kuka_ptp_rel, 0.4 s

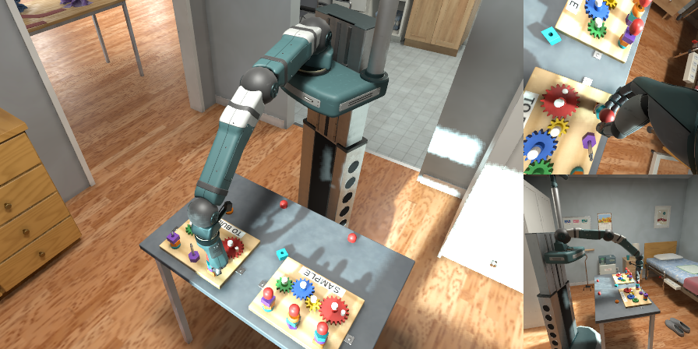R joints -25 86 46 48 -63, 614 236 104, -2 -60 -80, 3 80 -60, 35, tips 15 22 125, 21 71 126, 4 72 126. Torso joints 859. Base. Camera 852 863 1020, -42 -61 -67, -82 57 -2

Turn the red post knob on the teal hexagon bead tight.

PTP_REL {A1 -0.88, A2 -5.92, A3 13.52, A4 -7.47, A5 -49.31}
